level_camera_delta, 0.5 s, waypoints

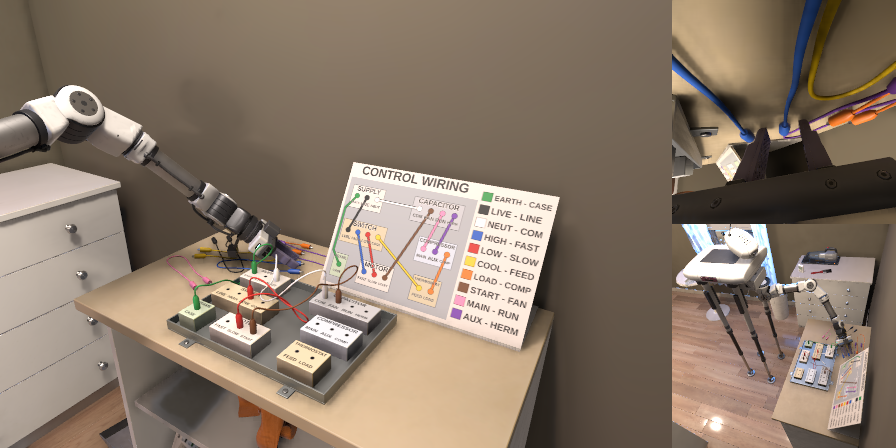R -105 544 1053, 76 65 6, -8 0 100, 36. Base. Camera 560, 0 39 92, 100 -1 0

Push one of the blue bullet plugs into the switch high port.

R500501501500499500464 B500500500
